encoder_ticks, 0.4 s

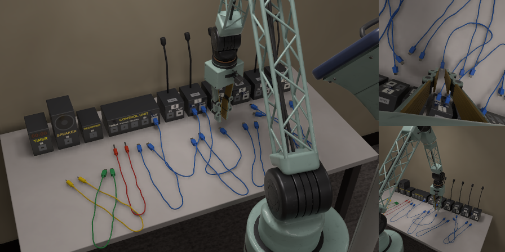R joints 97 34 123 0 23 -20, -44 -620 81, 0 0 -100, 97 23 0, 21. Torso joints 52. Base. Camera 625 729 1317, -28 -70 -65, -93 37 0
3149,2433,3451,2048,2307,1822,21,52,0,0,2048

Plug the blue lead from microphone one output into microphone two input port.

3158,2462,3490,2048,2238,1808,21,52,0,0,2048
